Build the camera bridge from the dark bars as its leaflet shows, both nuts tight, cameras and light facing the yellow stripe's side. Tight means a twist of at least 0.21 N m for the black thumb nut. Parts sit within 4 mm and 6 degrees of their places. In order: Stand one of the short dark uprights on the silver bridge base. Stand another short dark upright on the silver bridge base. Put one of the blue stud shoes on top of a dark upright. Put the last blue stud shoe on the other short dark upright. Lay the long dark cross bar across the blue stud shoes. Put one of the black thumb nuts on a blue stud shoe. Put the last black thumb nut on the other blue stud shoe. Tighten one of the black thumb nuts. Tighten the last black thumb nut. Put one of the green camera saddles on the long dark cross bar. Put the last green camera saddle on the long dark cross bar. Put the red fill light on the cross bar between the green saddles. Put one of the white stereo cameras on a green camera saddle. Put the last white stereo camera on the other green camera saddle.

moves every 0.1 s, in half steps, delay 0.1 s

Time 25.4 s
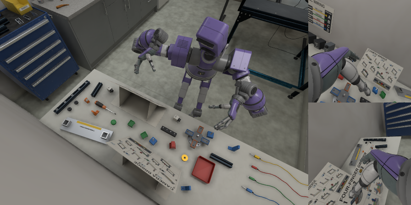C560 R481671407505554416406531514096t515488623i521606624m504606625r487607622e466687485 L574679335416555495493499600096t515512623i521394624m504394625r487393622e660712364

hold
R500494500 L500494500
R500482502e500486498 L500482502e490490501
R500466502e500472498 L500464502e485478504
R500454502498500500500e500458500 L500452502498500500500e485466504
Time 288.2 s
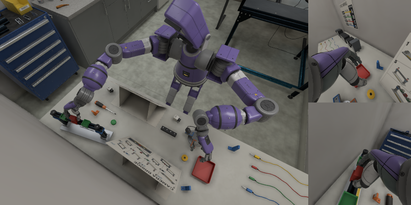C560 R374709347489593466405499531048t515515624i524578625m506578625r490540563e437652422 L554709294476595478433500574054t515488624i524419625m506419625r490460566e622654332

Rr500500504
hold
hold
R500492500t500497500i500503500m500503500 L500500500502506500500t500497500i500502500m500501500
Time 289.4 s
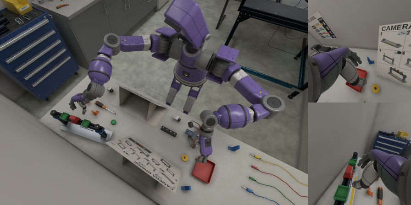C560 R392698358466589469416487553054t515512624i524581625m506581625r490540566e435642432 L552709296482598499492500600051t515487624i524420625m506420625r490460566e632654337

R588516537500536523500 L492502508501558487500
R560520526502526514500 L492504510499556488500
R539514517502516508500 L490502511497558488500
R519508510501508504500 L492504517497558488500
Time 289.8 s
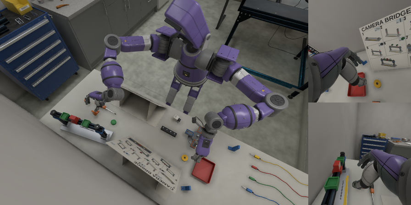C560 R403701363453584475428479566054t515512624i524581625m506581625r490540566e436643428 L550710299492600503534500594051t515487624i524420625m506420625r490460566e635654339

L493506520495558489500
L493508522493556489500
L494510524493558489500
L494510526491556490500e512496507
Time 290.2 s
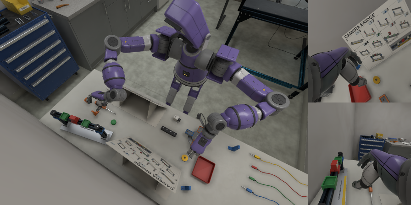C560 R404701363452584475429479567054t515512624i524581625m506581625r490540566e436643428 L549711303500600500567500575051t515487624i524420625m506420625r490460566e638654341

L494510526490558492500e508494506
L494510526490558492500
L494510524490556494500
L496512526488556495500
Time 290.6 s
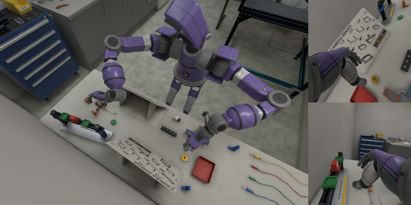C560 R404701363452584476428479567054t515512624i524581625m506581625r490540566e436643428 L548714309504599489594500534051t515487624i524420625m506420625r490460566e639654342

L497512528487558497500
L495512530487556499500
L496514532487556499500
L497516538487558499500
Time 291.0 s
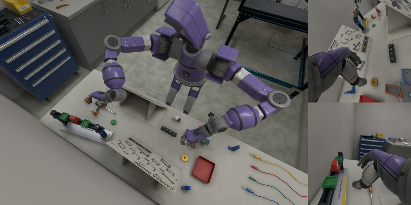C560 R404701363452584476428479567054t515512624i524581625m506581625r490540566e436643428 L547716316498598479600500493051t515487624i524420625m506420625r490460566e641656343

L498518540488558501500
L498520542488558503500
L498520540489556505500e498504499
L498522540489558507500
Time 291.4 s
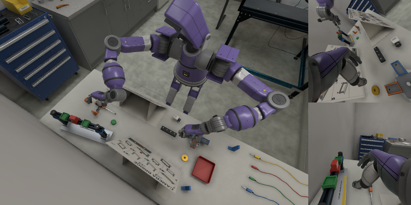C560 R404701363452584476428479566054t515512624i524581625m506581625r490540566e436643428 L546721324485595473587500451051t515487624i524420625m506420625r490460566e641657343

L500520539489558507500
L500520539489558507500
L498522540490558509500
L500522539492558510500
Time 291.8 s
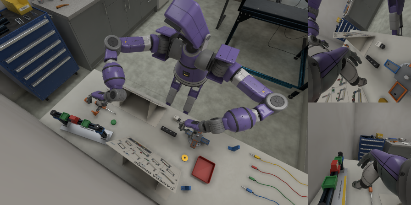C560 R404701363452584475428479567054t515512624i524581625m506581625r490540566e436643428 L545724332470592475563500422051t515487624i524420625m506420625r490460566e640660342

L500522539495558512500
L498524542495556512500e480510487
L497526546495556512500e475510484
L498528548497558513500e475516484
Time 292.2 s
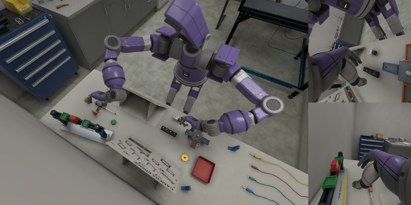C560 R404701363452584475428479567054t515512624i524581625m506581625r490540566e436643428 L544729342454588488525500403051t515487624i524420625m506420625r490460566e636663340

L500532549499558513500e468520481
L498528548499558513500
L496528549501558512500
L496528549503556512500
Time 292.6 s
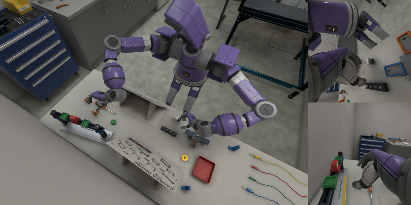C560 R404701363452584476428479567054t515512624i524581625m506581625r490540566e436643428 L543735354445583511481500402051t515487624i524420625m506420625r490460566e629667336

L496530549503554512500
L495528545505552511500e448522482
L495524538504544509500e450516484
L497518530503530505500
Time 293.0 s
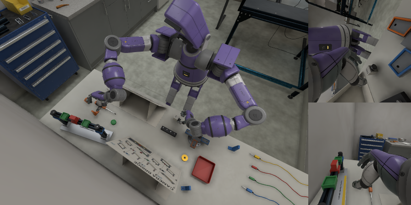C560 R404701363452584476428479567054t515512624i524581625m506581625r490540566e436643428 L543742365447577536443500418051t515487624i524420625m506420625r490460566e618672332

L501512518502518501500
hold
L499500502500502500500
hold
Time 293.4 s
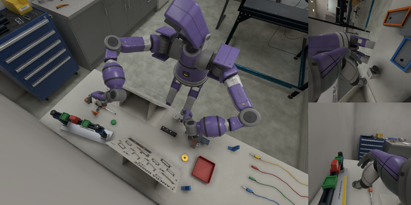C560 R404701363452584475428479567054t515512624i524581625m506581625r490540566e436643428 L543743367449577539439500421051t515487624i524420625m506420625r490460566e615674331

hold
L498506500t500497500i500503500m500502500
L497512503t500493500m500503500r500500499
L491524506t500498500i500502500m500502500r499500500
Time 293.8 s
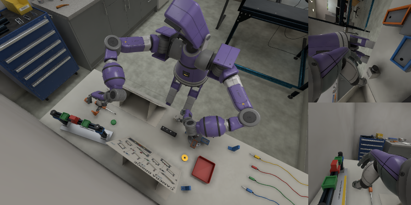C560 R404701363452584476428479567054t515512624i524581625m506581625r490540566e436643428 L542744367449577539439500421047t515484624i524422625m506422625r490460566e615675331

L488534509t500493499i500504500m500503500r500500499
L486540510t500502500i500500501m501500500r500500501
L488538509t500502500i500499500
L492534508m500499500
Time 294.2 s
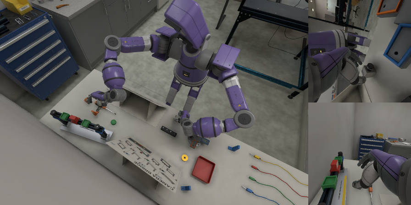C560 R404701363452584476428479567054t515512624i524581625m506581625r490540566e436643428 L539753370449577540439501421045t515483624i524423625m507423625r490460567e610680331

L495526505e485510500
L497518503r500500499
L498510499
hold
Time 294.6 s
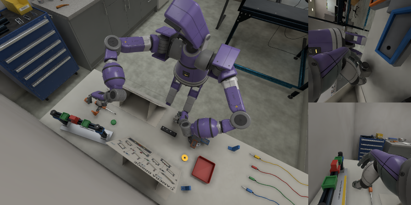C560 R404701363452584476428479567054t515512624i524581625m506581625r490540566e436643428 L538756370449577539439500421046t515484624i524422625m506423625r490460566e608681331

hold
Lt500497500i500502500m500502500
Lt500492500i500508500m500508500
Lt500488500i500512500m500511500
Lt500493500i500508500m500507500
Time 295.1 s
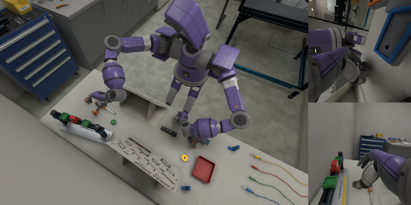C560 R404701363452584476428479567054t515512624i524581625m506581625r490540566e436643428 L538756370449577539439500421032t515477624i524430625m506430625r490460566e608681331

Lt501490498i499504499m500504499r500500499
Lt502477492i498509497m500510496r500500497
Lt504463484i498517494m499517492
Lt504463483i498520493m499519491r500500497
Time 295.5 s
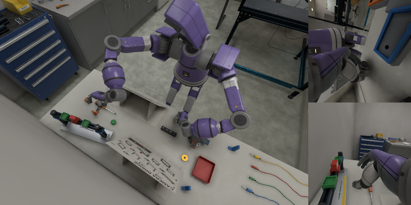C560 R404701363452584476428479567054t515512624i524581625m506581625r490540566e436643428 L538756370449577539439500421024t516471623i523432625m506432625r490460563e608681331

Lt504463483i498522493m499521491r500500497
L500494502
L500488502t503465484i497521493m499519492r500500497
L500476500t503467486i498518494m499517493
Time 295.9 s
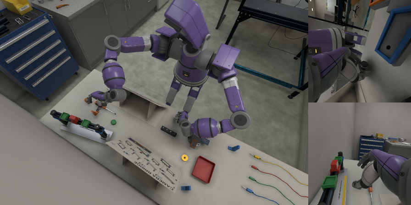C560 R404701363452584476428479567054t515512624i524581625m506581625r490540566e436643428 L538754370449577539439500421023t516472624i523433625m506433625r490459559e609681331

L500466498t502471488i498516495m500515494r500499497
L500460500t502473490i499514496m500513495
L500464500t501475491i498513496r500499498
L500472500t501477492m499512496r500499499
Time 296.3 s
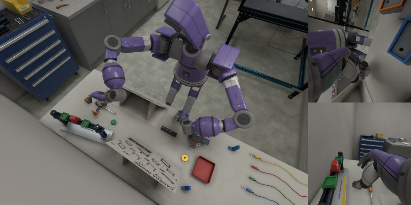C560 R404701363452584475428479567054t515512624i524581625m506581625r490540566e436643428 L538747370449577539439500421024t515472624i523433625m506433625r490458557e611678331

L500482500i499512497r500499499
L500492500t501478493m500511496r500499499e500490498
Lt501479493i499511497
hold
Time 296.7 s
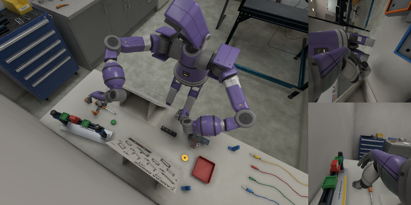C560 R404701363452584475428479567054t515512624i524581625m506581625r490540566e436643428 L538745370449577539439500421024t515472624i524433625m506433625r490457556e611676331

hold
L497490497500494500500t502477492i498512496m499512495
L489478490500488500500
L481460482500476500500t502476491i498513496m499513495
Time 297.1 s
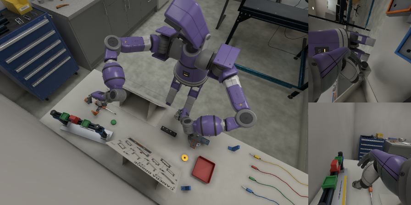C560 R404701363452584476428479567054t515512624i524581625m506581625r490540566e436643428 L537742368447577536445500417024t515472624i523433625m506433625r490457556e612675331

L471444474500464500500t502474491
L462430466500454500500t502473490i499514496m500514495e532466502
L457422461500448500500t502472490e530462503
L452422459500444502500e528462505
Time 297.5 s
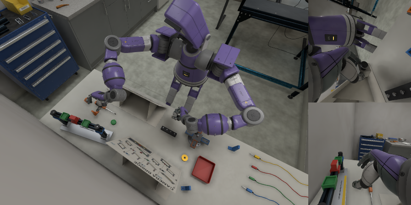C560 R404701363452584476428479566054t515512624i524581625m506581625r490540566e436643428 L529728361439577518472500404024t515472624i524433625m506433625r490457556e618668331

L452428459502444501500e522466505
L452432457502442501500t502474490i498513496e513466503
L452440459500444502500
L450444459500444500500t502475491m499513495
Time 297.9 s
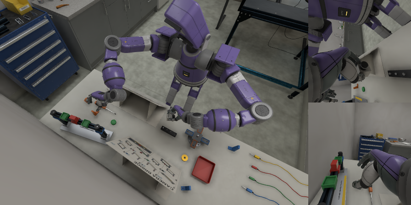C560 R404701363452584476428479567054t515512624i524581625m506581625r490540566e436643428 L518714351436577491514501401024t515472624i524433625m507433625r490457556e621661332

L450448459500442500500
L450456459500442500500e476438494
L451464461500444500500
L453470462500450502500
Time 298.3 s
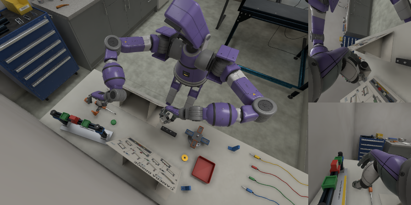C560 R404701363452584476428479567054t515512624i524581625m506581625r490540566e436643428 L508704341447577466555501416024t515472624i523433625m506433625r490457556e616648330

L459476467500454502500e462464495
L459482467500454500500e464514489
L453484461498448499500e450534484
L449486455498446500500e438532485
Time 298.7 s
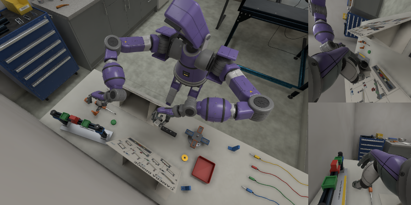C560 R404701363452584476428479567054t515512624i524581625m506581625r490540566e436643428 L499700333462577449580501441024t515472624i523433625m506433625r490457556e607646328

L453488461499450502500e439520489
L465494470499462502500
L478498479498474500500
L489502488498484500500
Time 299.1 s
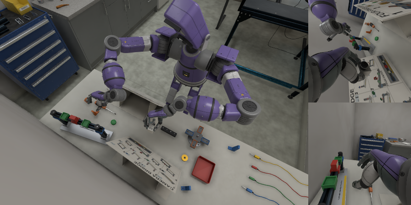C560 R404701363452584476428479567054t515512624i524581625m506581625r490540566e436643428 L491698326477577440594502466024t515472624i523433625m506433625r490457556e596649327

L495500495
hold
hold
hold
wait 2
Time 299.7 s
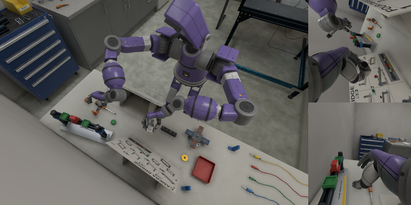C560 R404701363452584476428479567054t515512624i524581625m506581625r490540566e436643428 L491698325479576439595502469024t515472624i523433625m506433625r490457556e595650326

L502502500
L502502500500500498500
hold
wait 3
B501497500
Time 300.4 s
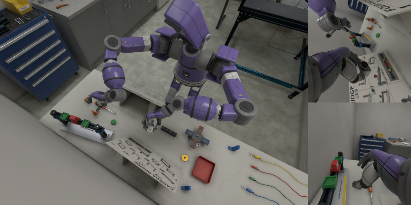C560 R404701363452584476428479567054t515512624i524581625m506581625r490540566e436643428 L491698325479576439595501469024t515472624i523433625m506433625r490457556e595650326

B501494500
Lt503476492i499512497 B502490500
B502487500
B503483500
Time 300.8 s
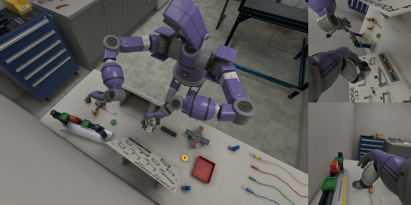C560 R400701364452584476428479567054t515512624i524581625m506581625r490540566e432643429 L487698326479576439595501469024t515472624i524433625m506433625r490457556e591650328

B504480500
B504478500
B505475500
R500500500 Lt502477492m499512495 B505472500
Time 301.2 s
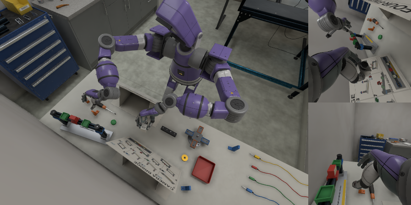C560 R391701368452584476428479567054t515512624i524581625m506581625r490540566e423643432 L478698330479576439595501469024t515472624i524433625m506433625r490457556e582650331

B506470500
B506468500
B506466501
B506464501
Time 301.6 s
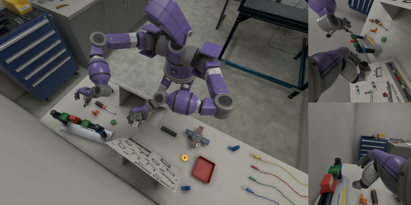C560 R377701372452584476428479566054t515512624i524581625m506581625r490540566e410643437 L465698334479576439595501469024t515472624i524433625m506433625r490457556e569650336

B507463500
B507462500
B508461500
B507462500
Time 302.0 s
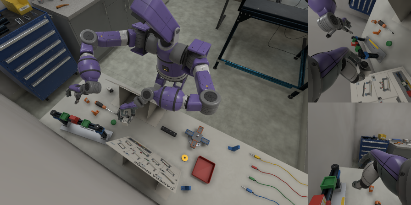C560 R363701377452584475428479566054t515512624i524581625m506581625r490540566e394643442 L451698339479576439595501469024t515472624i524433625m506433625r490457556e553650341

B507461500
B507461500
B507461500
B507463500
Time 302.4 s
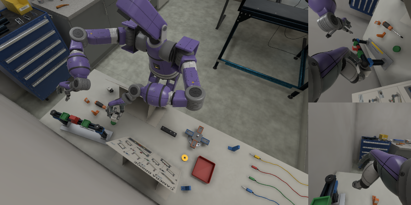C560 R345701384452584475428479566054t515512624i524581625m506581625r490540566e378643448 L432698346479576439595501469024t515472624i524433625m506433625r490457556e536650347

B507465500
B507466500
B506468500
B506469500
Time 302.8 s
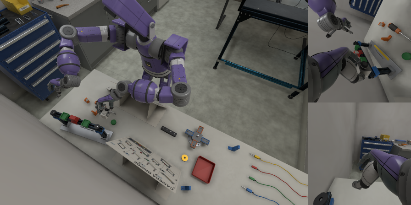C560 R331701388452584475428479566054t515512624i524581625m506581625r490540566e363643453 L418698351479576439595501469024t515472624i524433625m506433625r490457556e522650352

B505471500
B505475500
B504478500
B504479501
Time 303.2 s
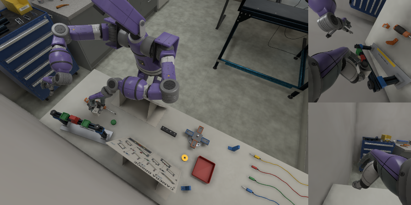C560 R321701392452584475428479566054t515512624i524581625m506581625r490540566e352643457 L408698354479576439595501469024t515472624i524433625m506433625r490457556e511650356

B503483501
B502486500
B502490499
B502493500
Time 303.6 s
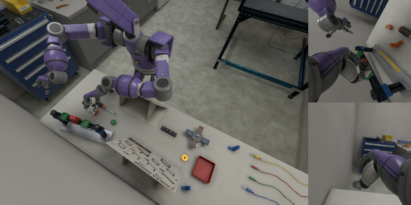C560 R314701394452584475428479566054t515512624i524581625m506581625r490540566e346643459 L401698357480576439595501469024t515472624i524433625m506433625r490457556e505650358

hold
hold
hold
hold
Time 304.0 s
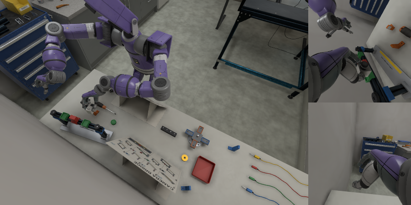C560 R313701394452584475428479566054t515512624i524581625m506581625r490540566e345643459 L401698357479576439595501469024t515472624i524433625m506433625r490457556e504650358

hold
L498500499
L496500491
L491500482
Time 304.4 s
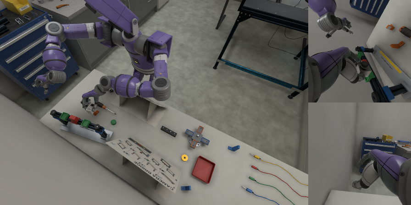C560 R313701394452584475428479566054t515512624i524581625m506581625r490540566e345643459 L400698356479576439595501469024t515472624i524433625m506433625r490457556e504650358

L481504468
L474508455502502500500t501477492
L470512446
L472512445
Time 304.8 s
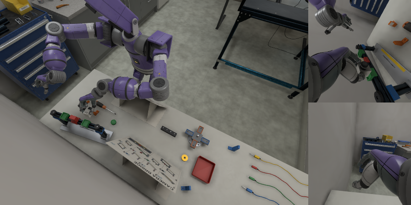C560 R313701394452584475428479566054t515512624i524581625m506581625r490540566e345643459 L396699348479577440595501469024t515472624i524433625m506433625r490457556e500650358

L480512462
L488508476
L493504489500502500500
hold
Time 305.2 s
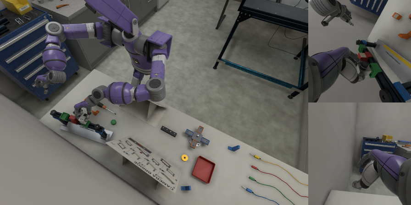C560 R313701394452584475428479566054t515512624i524581625m506581625r490540566e345643459 L392702341479577440595501468024t515472624i524433625m506433625r490457556e497651358

hold
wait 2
L500502502
L500504502
L502506500502498500500
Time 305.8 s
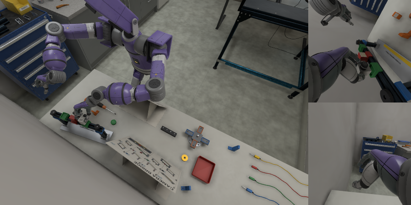C560 R313701394452584475428479566054t515512624i524581625m506581625r490540566e345643459 L392702341479577440595501468024t515472624i524433625m506433625r490457556e497652358

L502506500
L500510500501500498500
L500512500501500498500e496496501
L500512500
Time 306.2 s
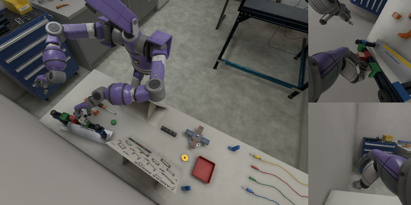C560 R313701394452584475428479566054t515512624i524581625m506581625r490540566e345643459 L392704341480578441595500468024t515472624i524433625m506433625r490457556e497652358

L500510500
L500514500
L500512500
L500508500
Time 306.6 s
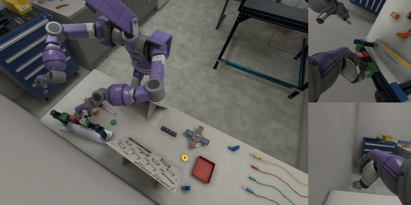C560 R313701394452584475428479566054t515512624i524581625m506581625r490540566e345643459 L392706341480578441595500469024t515472624i524433625m506433625r490457556e496653358

L500506502
hold
hold
Lt502476492i498513496m500512495
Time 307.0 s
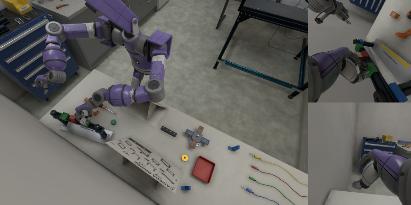C560 R313701394452584475428479566054t515512624i524581625m506581625r490540566e345643459 L392707341480578441595500469024t514473624i523433625m506433624r490457556e497654358

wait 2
L500502500
L500500500t502481494i499510497m500509496
Lt501493499i500503499m500503499
Lt500501500i500499500m500499500
Lt500501500i500499500m500499500
Lt500501500i500498500m500498500
